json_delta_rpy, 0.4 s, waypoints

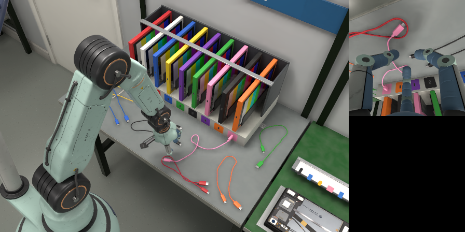R 389 -51 77, 22 -3 -98, 71 69 14, 32, tips 0 -24 146, 21 12 146, -21 12 147. Base. Camera -185 -526 1205, 48 38 -79, 61 -79 -1

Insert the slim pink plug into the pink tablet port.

{"arm": {"position": {"x": -26.8, "y": -7.3, "z": -7.0}, "rotation": {"roll": 1.6, "pitch": 11.5, "yaw": 18.6}, "thumb": {"thumb_x": 0.0, "thumb_y": -0.1, "thumb_z": 0.0}, "index": {"index_x": -0.1, "index_y": -0.1, "index_z": 0.1}, "middle": {"middle_x": 0.1, "middle_y": -0.1, "middle_z": 0.2}}}
